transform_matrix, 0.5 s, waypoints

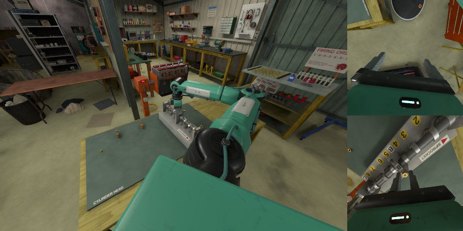R 334 -677 180, 0 0 -100, -46 89 0, 22. L 377 296 575, -1 0 -100, -57 82 1, 110. Base. Head -66 38. Camera 88 -80 669, 32 -71 -62, -91 -41 0
right matrix: -0.889 -0.457 0.002 0.334 -0.457 0.889 0.004 -0.677 -0.003 0.002 -1.000 0.180; gripper: 0.022
left matrix: -0.825 -0.566 -0.007 0.377 -0.566 0.825 0.001 0.296 0.005 0.005 -1.000 0.575; gripper: 0.110
base: 0.000 0.000 0.000
head: -1.144 0.668

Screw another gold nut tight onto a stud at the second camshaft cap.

right matrix: -0.333 -0.943 0.002 0.334 -0.943 0.333 -0.001 -0.677 0.000 -0.002 -1.000 0.180
left matrix: -0.825 -0.566 -0.007 0.377 -0.566 0.825 0.001 0.297 0.005 0.005 -1.000 0.574
head: -1.126 0.667
